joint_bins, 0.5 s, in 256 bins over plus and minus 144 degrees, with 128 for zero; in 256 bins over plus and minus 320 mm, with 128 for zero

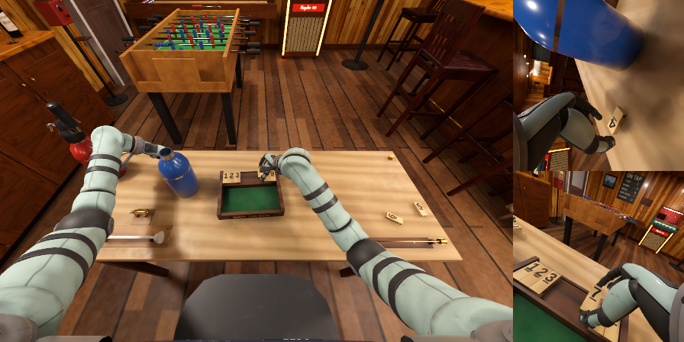R joints 33 12 -25 99 43 -85 68, 526 -17 61, -3 42 -91, 100 6 0, 30, tips 13 10 104, 13 68 106, 5 38 53. L joints 44 33 11 53 94 -98 -78, 609 368 44, 42 3 -91, -9 100 -1, 20, tips 12 -16 104, 13 -62 105, 5 -37 62. Torso joints 244. Base. Head 0 46. Camera 138 1 581, 60 0 -80, 0 -100 0

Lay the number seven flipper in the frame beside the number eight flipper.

127 128 128 128 127 129 127 46 128 128 128 128 128 128 128 128 128 128 128 128 128 128 128 128 64 128 128 128 128 128 128 128 128 128 128 128 128 128 128 128
